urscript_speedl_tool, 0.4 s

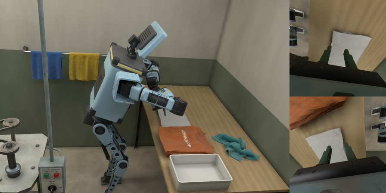R 247 1085 1741, 34 94 7, -93 35 -9, 40. L 223 1087 1927, 34 94 4, 92 -34 21, 40. Base. Camera 1981, 5 47 88, 99 -11 0

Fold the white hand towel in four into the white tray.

speedl(in_tool([-0.023, -0.030, -0.013, -0.25, 0.06, 0.60]), a=5) # right
rq_move(151) # right
speedl(in_tool([-0.025, 0.136, 0.025, 0.24, 0.06, -0.61]), a=5) # left
rq_move(151) # left
set_base([0.000, 0.000, 0.000])
